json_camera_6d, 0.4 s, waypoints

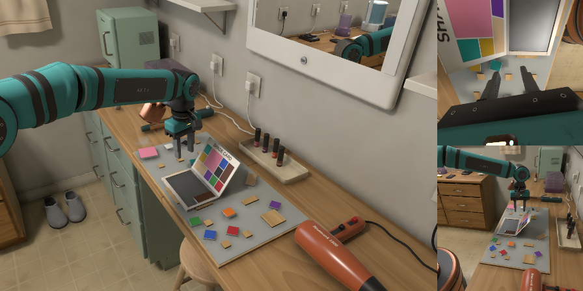R -109 18 1081, -2 85 52, -69 37 -63, 43. Base. Camera 663, 3 -85 -53
{"arm": {"position": [-0.109, 0.018, 1.081], "rotation": [0.728, 0.374, -0.575, -0.685, 0.368, -0.629], "gripper": 0.043}, "base": [0.000, 0.000, 0.000]}

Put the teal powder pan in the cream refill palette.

{"arm": {"position": [-0.093, 0.010, 1.136], "rotation": [0.445, 0.486, -0.752, -0.895, 0.215, -0.391], "gripper": 0.043}, "base": [0.000, 0.000, 0.000]}
